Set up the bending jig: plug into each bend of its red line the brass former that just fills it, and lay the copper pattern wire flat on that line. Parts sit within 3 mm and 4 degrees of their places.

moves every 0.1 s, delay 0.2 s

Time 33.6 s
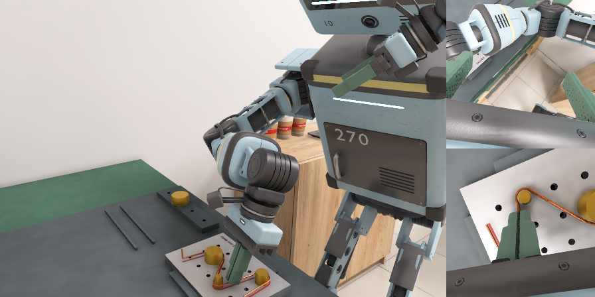C518 R504611385467593484455500589001e503569468 L555525416430561538543493590110e622549352

hold
hold
R500499500
R500488500
R500474501500500500521
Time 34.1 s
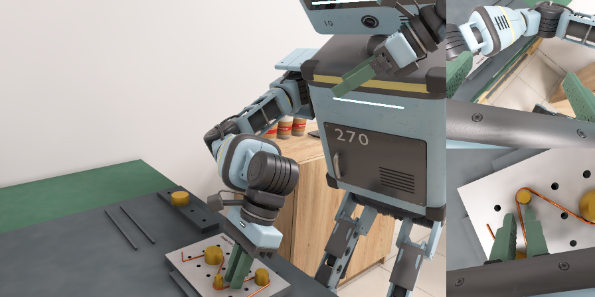C518 R504611385467593484455500589012e503569468 L555525416430561538543493590110e622549352

R498461506
R495455513500500500540e483472506
R491455523500500500540e475466515
R489460530500500500540e472463523
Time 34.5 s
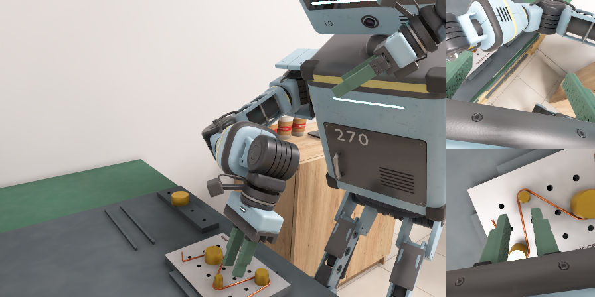C518 R504599387467593484455500589040e499561469 L555525416430561538543493590110e622549352

R490470527500500500540e477467523
R493479520501500500534e485474517
R497489511501500499500e493486508
hold
